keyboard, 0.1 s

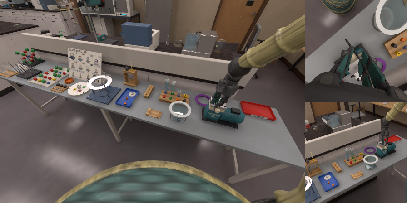R 385 475 452, 0 100 0, -30 0 95, 24. Base. Head 0 46. Camera 695, 0 72 70, 100 0 0

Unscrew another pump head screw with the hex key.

> e13
